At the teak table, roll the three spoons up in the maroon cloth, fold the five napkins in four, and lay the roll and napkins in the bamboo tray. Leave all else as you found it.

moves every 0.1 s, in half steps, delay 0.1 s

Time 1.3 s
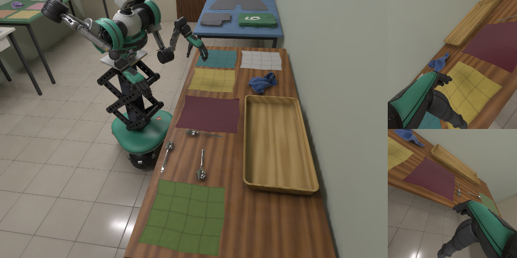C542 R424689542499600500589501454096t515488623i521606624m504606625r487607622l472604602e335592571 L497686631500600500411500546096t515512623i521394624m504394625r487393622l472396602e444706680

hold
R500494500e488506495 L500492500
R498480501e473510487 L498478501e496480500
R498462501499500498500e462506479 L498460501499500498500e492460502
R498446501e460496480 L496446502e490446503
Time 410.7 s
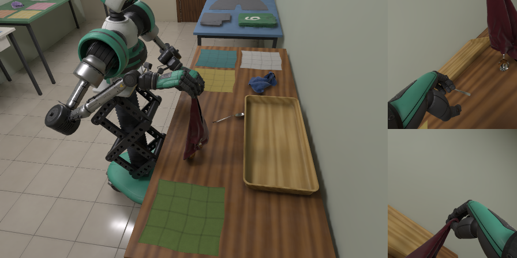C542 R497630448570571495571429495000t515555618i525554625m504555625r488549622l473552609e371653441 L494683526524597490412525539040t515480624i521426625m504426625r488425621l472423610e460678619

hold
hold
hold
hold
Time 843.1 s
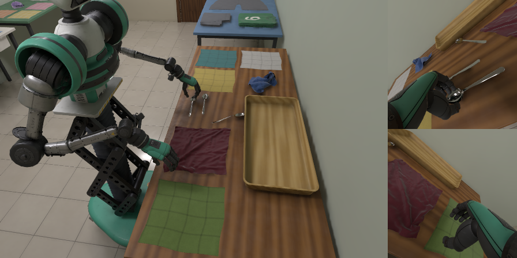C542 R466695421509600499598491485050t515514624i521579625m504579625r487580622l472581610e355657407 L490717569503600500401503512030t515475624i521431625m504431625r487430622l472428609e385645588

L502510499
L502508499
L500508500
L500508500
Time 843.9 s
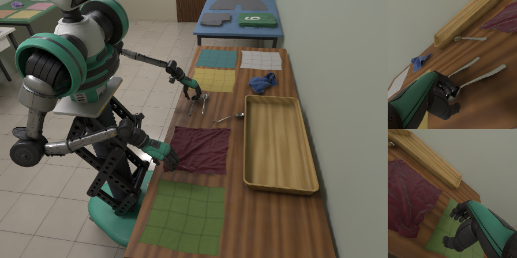C542 R466695421509600499599491485050t515514624i521579625m504579625r487580622l472581610e355657407 L491720569503600500401503512030t515475624i521431625m504431625r487430622l472428609e386647587

hold
L500504500
hold
Li499499501
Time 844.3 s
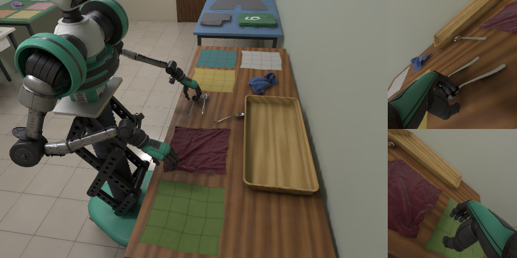C542 R466695421509600499598491485050t515514624i521579625m504579625r487580622l472581610e355657407 L491721569504600500401504512029t515475624i521431625m504431625r487431622l472428609e386647587

hold
Lr500499500
hold
Li500498500
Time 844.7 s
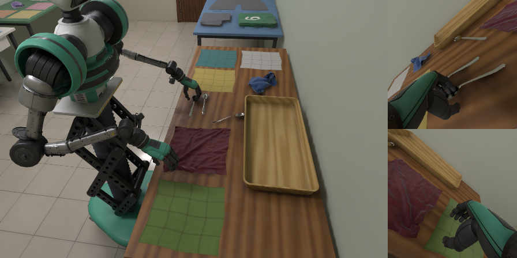C542 R466695421509600499598491485050t515514624i521579625m504579625r487580622l472581610e355657407 L491721569504600500401504512029t515475624i520432625m504431625r487431622l472428609e386647587

hold
Lt500499500i501500500m500502500l500501500
L500504500499500498500t501496500i501503500m500501500
L502504499498500496500t501493499i500504500m500502500r500501500l500503500
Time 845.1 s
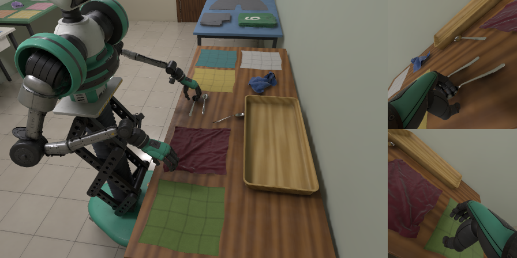C542 R466695421509600499598491485050t515514624i521579625m504579625r487580622l472581610e355657407 L491721569504600500401504512029t515475624i520432625m504431625r487430621l472428609e386647587

L503504501498500496500t501492498i500505499
L503504501500500496500t500495499m500502500l500506500
L503504501500500496500l500505500
L502502499500500496500
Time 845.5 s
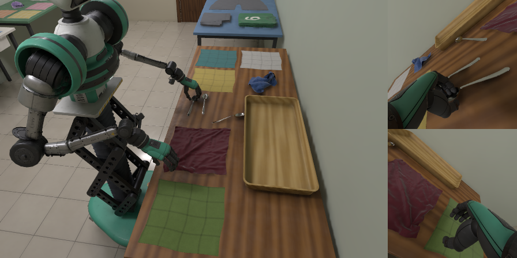C542 R466695421509600499598491485050t515514624i521579625m504579625r487580622l472581610e355657407 L492721569507600499401507511018t516468623i521437624m504433625r488432621l472432609e386647587

L502502499500500496500
L502502499500500496500
L504502500498500496500
L504502500498500496500
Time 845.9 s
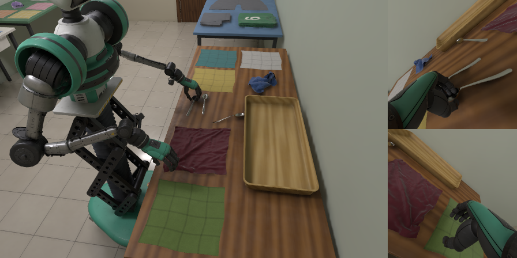C542 R466695421509600499599491485050t515514624i521579625m504579625r487580622l472581610e355657407 L492721569510599499401510511017t515467623i521438624m504434625r488432621l472435609e385648586

hold
L502502499501500497500
L502502499
L502502499499500498500
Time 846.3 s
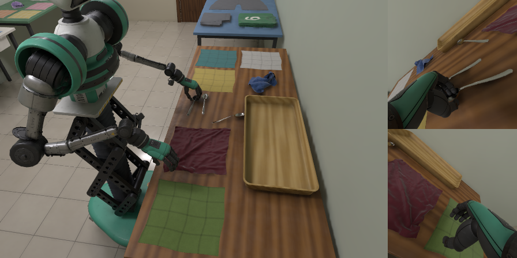C542 R466695421509600499599491485050t515514624i521579625m504579625r487580622l472581610e355657407 L493722569512599499401512511016t515467623i521438624m504434625r488432621l472435609e385648585

hold
Lt501498500i500501501m500502500l500502500
L502502499t501497499i500502500
Lt500498500i500501501l500502500
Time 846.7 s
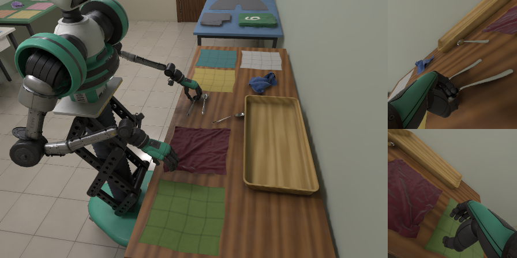C542 R466695421509600499598491485050t515514624i521579625m504579625r487580622l472581610e355657407 L493722568513599498402513511016t515467623i521438624m504434625r488432621l472436609e385648585

L502502499500500500500t500499500
hold
hold
Li500499500
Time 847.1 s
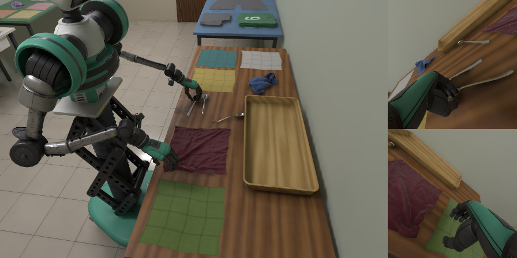C542 R466695421509600499598491485050t515514624i521579625m504579625r487580622l472581610e355657407 L493721568514599498402514511013t516465623i521440625m504436625r488432621l472438609e385648585

hold
hold
L500500500499500498500
L500494500500500496500
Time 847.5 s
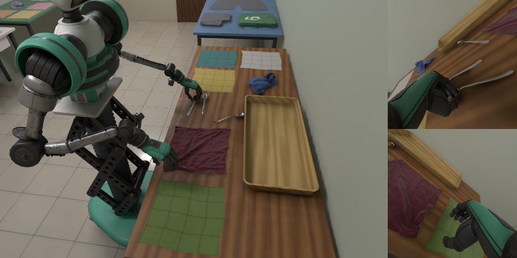C542 R466695421509600499598491485050t515514624i521579625m504579625r487580622l472581610e355657407 L493721568514599498402514511013t516465623i521440625m504436625r488432621l472438609e385648585

L498486501499500494500
L498478501500500491500t500497499i500502499m500502499l500502500
L498474501499500489500t500496499i500503499
L498474501499500489500t499500502i500502501m500504501r500504500l500505500
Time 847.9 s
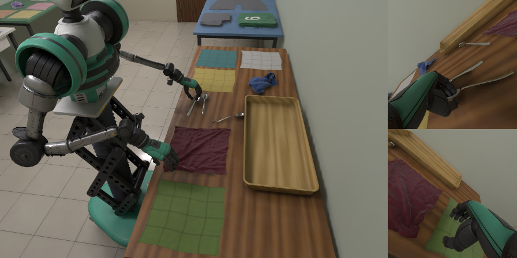C542 R466695421509600499599491485050t515514624i521579625m504579625r487580622l472581610e355657407 L493719568518598498402518511012t516465623i521439625m504436625r488432621l472438609e382648585

L500474500499500489500m500503501l500505500
L500476500499500489500t500501502i500502501m500504501r500504500l500505500
L499482498498502492500t500496500i500505500m500506500r500504500l500505500
L500488500t500494500i500506500r500504500
